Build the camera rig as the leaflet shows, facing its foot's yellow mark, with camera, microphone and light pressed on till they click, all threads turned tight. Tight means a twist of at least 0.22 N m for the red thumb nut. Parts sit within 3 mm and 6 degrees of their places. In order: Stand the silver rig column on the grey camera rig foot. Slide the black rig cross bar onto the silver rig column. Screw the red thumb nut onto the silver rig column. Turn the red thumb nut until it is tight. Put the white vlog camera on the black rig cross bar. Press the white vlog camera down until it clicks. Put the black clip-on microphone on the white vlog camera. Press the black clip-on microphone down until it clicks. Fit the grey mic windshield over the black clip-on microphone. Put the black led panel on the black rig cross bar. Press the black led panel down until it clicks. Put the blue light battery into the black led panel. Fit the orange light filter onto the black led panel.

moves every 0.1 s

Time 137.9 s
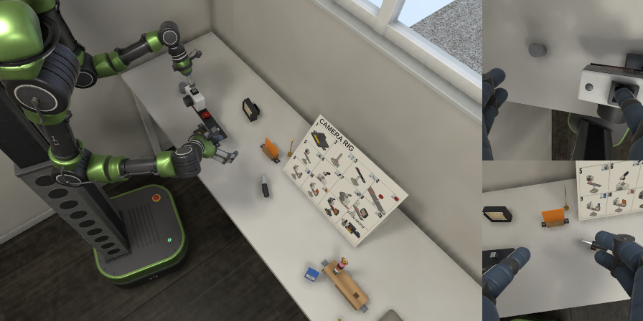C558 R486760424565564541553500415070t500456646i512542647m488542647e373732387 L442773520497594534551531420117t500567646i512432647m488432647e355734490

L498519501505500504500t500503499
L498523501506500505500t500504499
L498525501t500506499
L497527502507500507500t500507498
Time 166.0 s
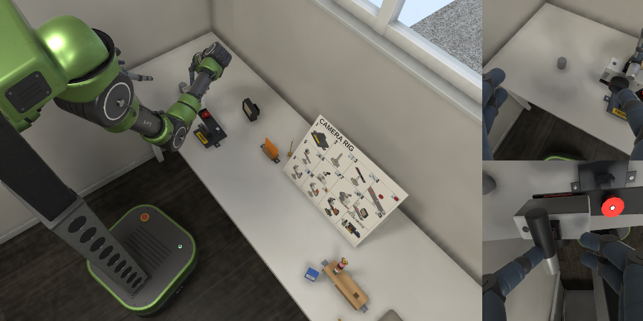C558 R453771504470595496550512414038t500472645i512527647m488527647e442725414 L397749503539564566586500449120t500570645i512432647m488432647e308721408

hold
hold
R501512494495500499500
R501502493496500500500
R502495492497500500500
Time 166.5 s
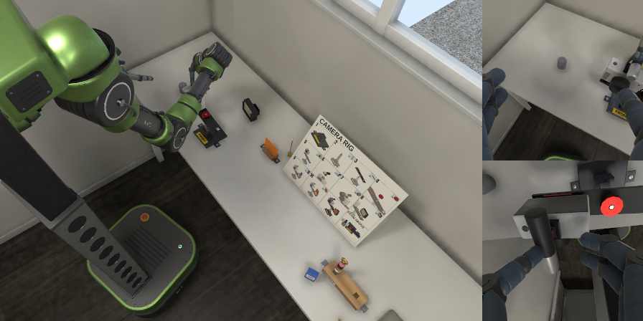C558 R454770503470595496550512414039t500471646i512527647m488527647e442725413 L398749503539564566586500449120t500570645i512432647m488432647e308721408

R502490492498500500500t500504502
R501489493t500504501
R501486495t500504500
R502478497t500503499
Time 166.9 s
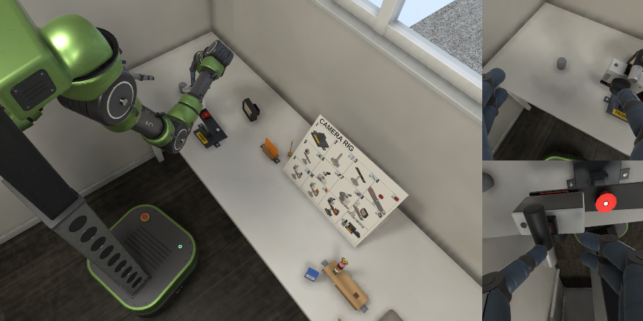C558 R454766501469595495550511414035t500475647i512527647m488527647e442726412 L398749504539564566586500449120t500570645i512432647m488432647e308721408

R505469498500500499500t500499498
R509459496502499496500t500497498
R512455490504499493500
R512459480507498488500
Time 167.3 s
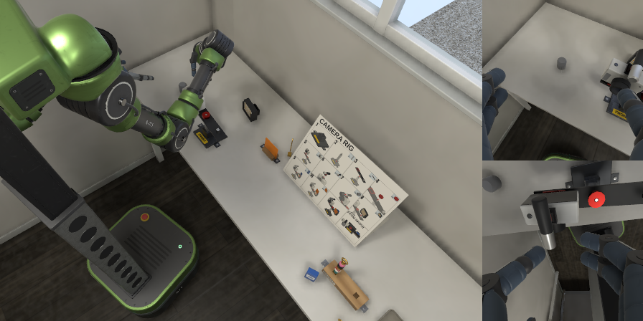C558 R457754500474597497551511415038t500472645i512527647m488527647e443725413 L398749504539564566586500449120t500570645i512432647m488432647e308721408

R510468471510498484500
R508478464512497481500
R507485461513497480500
R506491459513497480500
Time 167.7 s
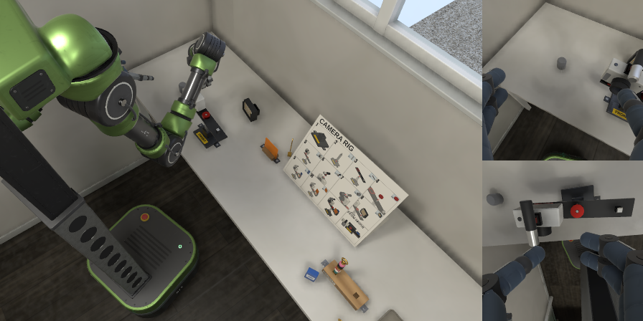C558 R461747490494599510556511418038t500472645i512527647m488527647e438729403 L398749504539564566586500449120t500570645i512432647m488432647e308721408

R506495460512497480500
R505499460512497480500
R505502459512497480500
R504503458513497480500
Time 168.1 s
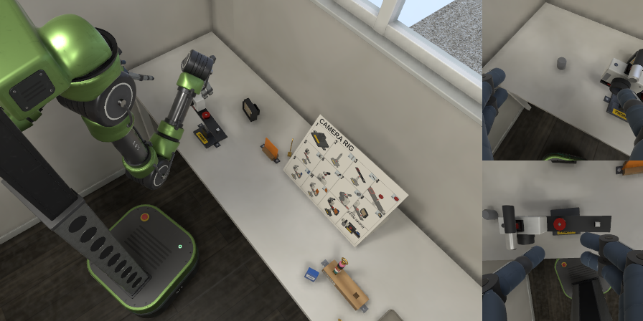C558 R463746477515596524561510421038t500472645i512527647m488527647e429734386 L398749504539564566586500449120t500570645i512432647m488432647e308721408

R504504458513497480500
R503505458513497479500
R503506459513497479500
R503507459513497479500
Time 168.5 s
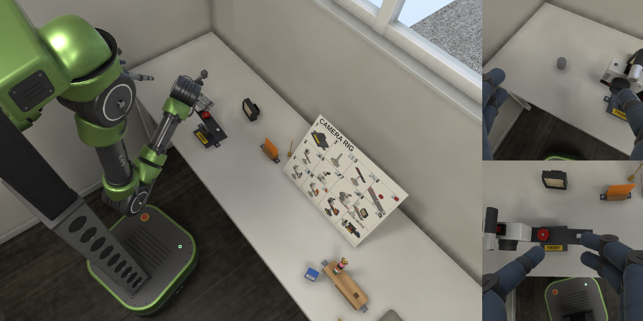C558 R465748464535586538565507425038t500472645i512527647m488527647e416733364 L398749504539564566586500449120t500570645i512432647m488432647e308721408

R504506461513497480500
R503506464512498481500
R503505468511498483500
R503504475509498485500
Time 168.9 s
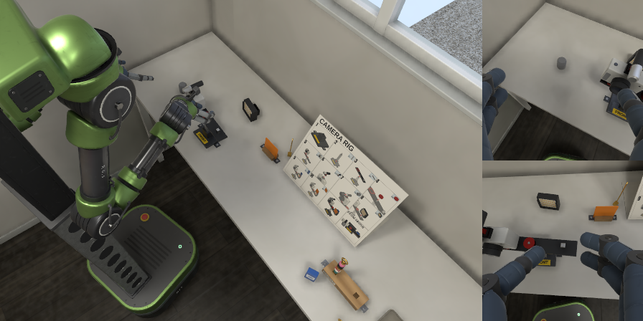C558 R466749453550571550568503427038t500472645i512527647m488527647e402726346 L398749503539564566586500449120t500570645i512432647m488432647e308721408

R502502481507499489500
R502501489504499493500
hold
hold
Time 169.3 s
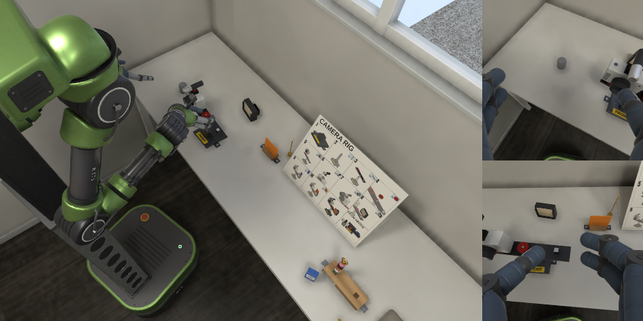C558 R467749450555564553569501428038t500472645i512527647m488527647e395722341 L398749503539564566586500449120t500570645i512432647m488432647e308721408

hold
hold
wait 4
R500501501
hold
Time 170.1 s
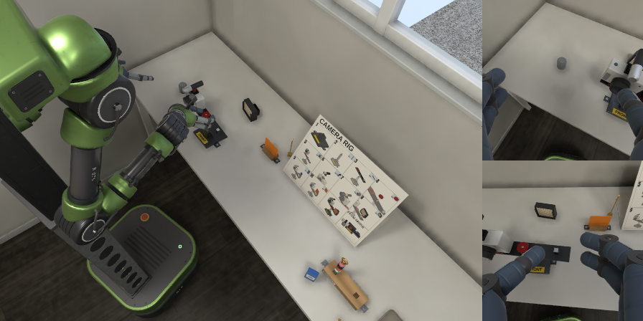C558 R467749450555564553569501428038t500472645i512527647m488527647e395722341 L398749504539564566586500449120t500570645i512432647m488432647e308721408

hold
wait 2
R500503500e501503499 L500504500e500504500
R500510500e500510499 L500510500e500510500
R500518500e500518498 L500519500e500519500
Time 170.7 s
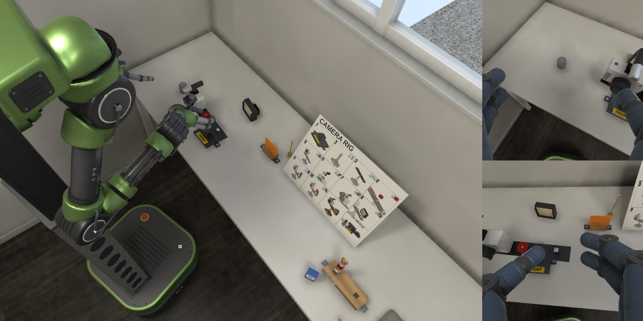C558 R467751450555564553569501428038t500472645i512527647m488527647e395723341 L398751504539564566586500449120t500570645i512432647m488432647e308722408

R500527500e500524498 L500526500e500524500
R500532500e500526498 L500532500e500527500
R500532500e500527498 L500531500e500527500
R500529500e500527499 L500530500e500527500
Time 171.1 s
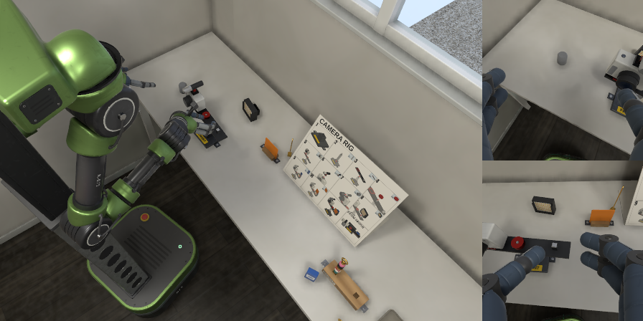C558 R467760450555564553569500428038t500472645i512527647m488527647e395730340 L398760504539564566586500449120t500570645i512432647m488432647e308730408

R500527499e500527499 L500528500e500527500
R500527499e500527499 L500527500e500527500
R500527500e500527499 L500526500e500527500
R500527500e501527499 L500527500e500527500
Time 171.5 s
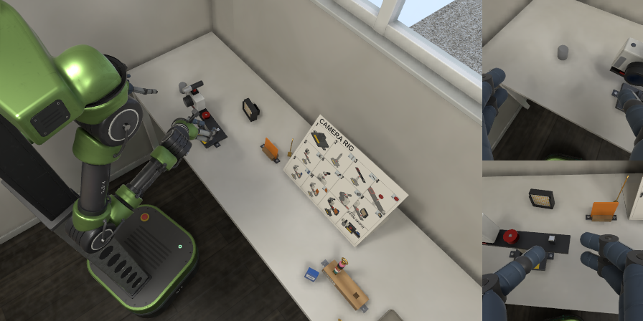C558 R467769450555564553569500428038t500472645i512527647m488527647e395739340 L398769504539564566586500449120t500570645i512432647m488432647e308739408

R500527500e501527499 L500527500e500527500
R500527500e500527499 L500527500e500527500
R500526500e500527499 L500526500e500527500
R500523500e501527499 L500523500e500527500
